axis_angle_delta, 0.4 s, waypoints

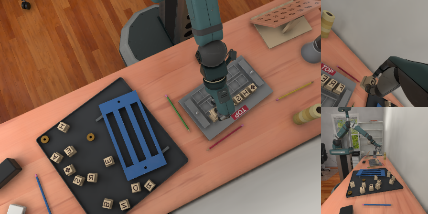R 126 660 967, 10 4 -99, -1 100 4, 13, tips 16 26 125, 15 64 126, 7 44 71. Base. Camera 382 767 1849, -10 -22 -97, -90 44 0

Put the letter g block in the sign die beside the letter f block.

position: -2.6 -5.4 -9.0; rotation: 0.76 -0.28 0.58 4.4; gripper: 0.0; thumb: 0.0 0.4 -0.1; index: 0.0 -0.4 -0.1; middle: 0.0 0.0 -0.2
base: 0.0 0.0 0.0
